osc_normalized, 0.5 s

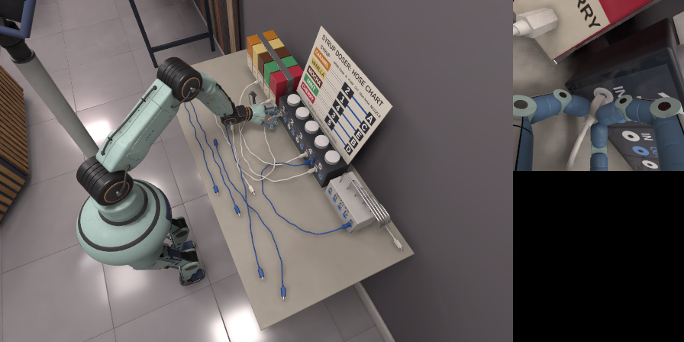R 681 206 54, 89 -2 -45, 21 -87 44, 13, tips 0 -18 132, 6 3 127, -16 10 133. Base. Camera 246 -564 1086, 20 45 -87, 91 -40 -1

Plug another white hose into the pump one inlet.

[-0.052, -0.004, -0.022, -0.003, -0.045, 0.003, 0.84, 0.000, 0.039, 0.000, 0.020, 0.012, 0.037, 0.007, -0.003, -0.006, 0.000, 0.000, 0.000]
